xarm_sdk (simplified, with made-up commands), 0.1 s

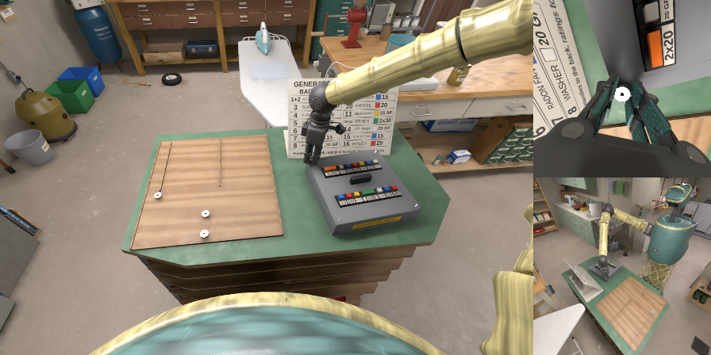R 760 -176 970, 0 1 -100, -93 37 0, 23. Base. Head -1 48. Camera 130 -2 1566, 67 -1 -74, -2 -100 0
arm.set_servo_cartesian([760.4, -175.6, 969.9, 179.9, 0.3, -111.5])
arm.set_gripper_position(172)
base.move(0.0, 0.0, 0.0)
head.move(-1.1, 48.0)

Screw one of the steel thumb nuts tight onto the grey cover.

arm.set_servo_cartesian([759.5, -176.0, 970.7, 179.9, 0.3, -100.5])
arm.set_gripper_position(249)
